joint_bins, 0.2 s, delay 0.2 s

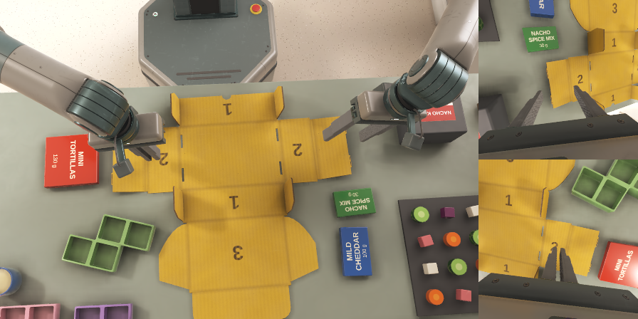R joints 95 27 -89 85 -82 88 -124, 677 -105 48, 0 12 -99, 3 -99 -12, 8. L joints 97 52 -91 86 108 -84 36, 663 314 58, 1 -31 -95, 3 -95 31, 80. Torso joints 529. Base. Camera 938 61 899, -27 2 -96, 6 100 1

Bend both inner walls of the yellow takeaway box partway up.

125 135 131 129 131 125 122 88 128 128 128 128 128 128 127 159 128 128 128 128
